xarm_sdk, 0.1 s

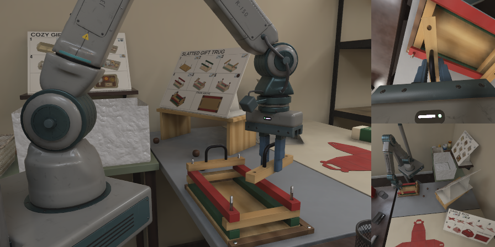R 314 -350 131, 0 -1 -100, 28 96 0, 21. Base. Camera -311 -479 350, 86 47 -20, 48 -88 -2
arm.set_servo_cartesian([314.2, -349.7, 131.0, -179.7, 0.2, 164.0])
arm.set_gripper_position(162)
base.move(0.0, 0.0, 0.0)

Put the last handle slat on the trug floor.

arm.set_servo_cartesian([267.1, -360.7, 142.1, -180.0, -0.3, 149.7])
arm.set_gripper_position(2)
